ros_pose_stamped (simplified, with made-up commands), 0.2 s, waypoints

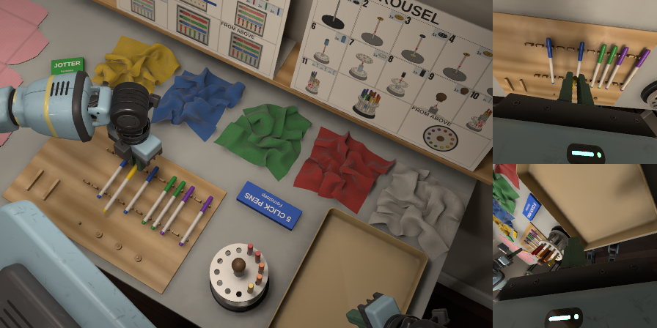R 625 -159 169, -10 51 -86, -11 -86 -50, 0. L 479 380 112, -15 -2 -99, 26 -97 -2, 10. Base. Camera 380 -150 1163, 25 33 -91, 80 -60 0
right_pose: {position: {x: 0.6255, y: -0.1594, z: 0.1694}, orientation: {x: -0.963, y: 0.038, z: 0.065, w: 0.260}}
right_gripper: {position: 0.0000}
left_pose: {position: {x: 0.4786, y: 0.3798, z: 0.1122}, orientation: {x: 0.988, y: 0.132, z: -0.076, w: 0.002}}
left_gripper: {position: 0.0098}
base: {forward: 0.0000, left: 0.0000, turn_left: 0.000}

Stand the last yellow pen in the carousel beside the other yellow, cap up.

right_pose: {position: {x: 0.6255, y: -0.1594, z: 0.1692}, orientation: {x: -0.963, y: 0.038, z: 0.064, w: 0.260}}
right_gripper: {position: 0.0003}
left_pose: {position: {x: 0.4786, y: 0.3340, z: 0.1423}, orientation: {x: 0.995, y: 0.098, z: 0.007, w: -0.004}}
left_gripper: {position: 0.0000}
base: {forward: -0.0002, left: -0.0001, turn_left: 0.000}
